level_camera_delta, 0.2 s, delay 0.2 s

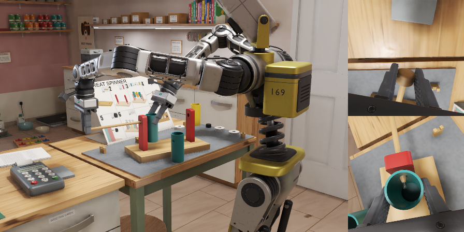R -91 378 1518, -49 82 -30, -51 1 86, 49. L -323 378 1380, -1 100 0, -51 0 86, 27. Base. Camera 1390, 0 23 97, 100 1 0

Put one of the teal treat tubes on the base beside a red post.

R497499498500500500496 L522500513500500500473 B500500500
